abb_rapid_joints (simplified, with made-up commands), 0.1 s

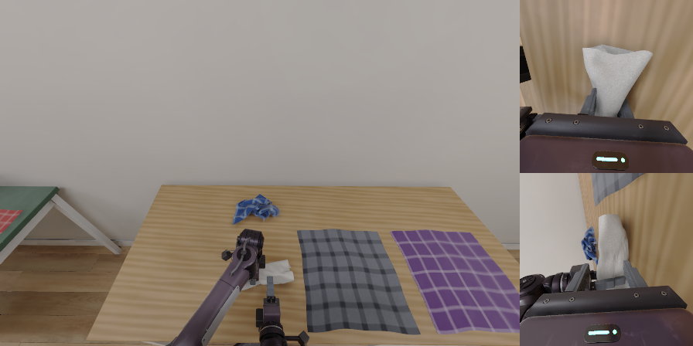R joints -17 13 -68 82 66 -2 -70, 324 -34 890, 93 0 -38, -38 0 -93, 62. L joints 2 -7 -27 75 16 -91 -77, 375 25 842, -20 0 -98, 98 0 -20, 31. Torso joints 921. Base. Head 0 45. Camera 134 -1 1635, 71 0 -71, 0 -100 0
T_ROB_R: MoveAbsJ [-17.0,12.7,-67.6,82.3,66.3,-1.9,-69.9], v10, fine, tool0;
T_ROB_R: g_MoveTo 62.1;
T_ROB_L: MoveAbsJ [2.4,-7.3,-27.4,75.3,15.6,-91.0,-77.4], v10, fine, tool0;
T_ROB_L: g_MoveTo 31.2;
Set_torso [921.1];
Set_base [0.0,0.0,0.0];
Set_head [-0.1,45.0];

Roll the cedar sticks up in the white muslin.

T_ROB_L: g_MoveTo 28.8;
Set_base [-0.2,-0.2,0.0];
Set_head [0.0,45.0];
